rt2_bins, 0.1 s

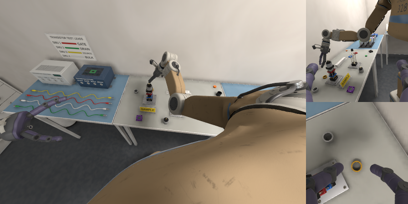R 581 -320 126, 45 20 -87, 40 -92 0, 44, tips 0 -30 146, 0 30 146. L 376 160 332, -23 -97 -7, -96 23 -12, 126, tips 0 75 146, 0 -74 147. Base. Camera 80 -35 646, 50 -29 -81, -50 -87 0

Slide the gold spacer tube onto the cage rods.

0 129 128 112 128 128 128 166 128 128 128 128 128 128 128 128 128 128 128 128 0 128 128 128 128 128 128 128 128 128
